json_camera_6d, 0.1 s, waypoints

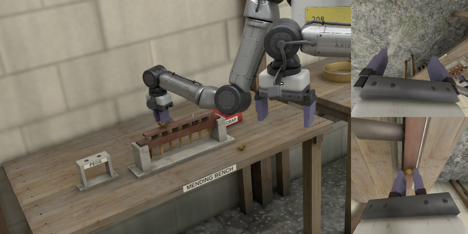R -53 6 1714, 13 91 39, 72 19 -67, 20. L 241 -2 968, 12 91 40, -82 -13 55, 94. Base. Camera 862, -13 -91 -39
{"right": {"position": [-0.053, 0.006, 1.714], "rotation": [0.686, -0.367, 0.628, 0.716, 0.190, -0.671], "gripper": 0.020}, "left": {"position": [0.241, -0.002, 0.968], "rotation": [-0.552, 0.395, -0.735, -0.825, -0.126, 0.552], "gripper": 0.094}, "base": [0.000, 0.000, 0.000]}

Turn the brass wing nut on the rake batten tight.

{"right": {"position": [-0.052, 0.006, 1.714], "rotation": [0.219, -0.414, 0.884, 0.967, -0.026, -0.252], "gripper": 0.020}, "left": {"position": [0.241, -0.001, 0.969], "rotation": [-0.552, 0.394, -0.735, -0.824, -0.126, 0.552], "gripper": 0.094}, "base": [0.000, 0.000, 0.000]}
